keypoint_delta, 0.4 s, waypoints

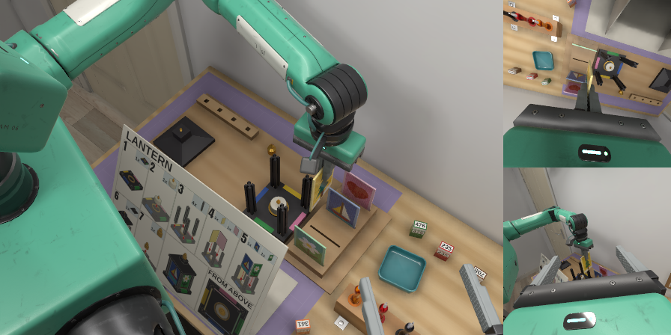R 167 563 196, -11 7 99, 99 -1 12, 110. L 96 760 477, 0 100 -1, -81 0 59, 2. Camera 1035, -4 84 54, 100 5 0

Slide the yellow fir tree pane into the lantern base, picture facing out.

R500500500500500500500499500 L476487536500500488500500514
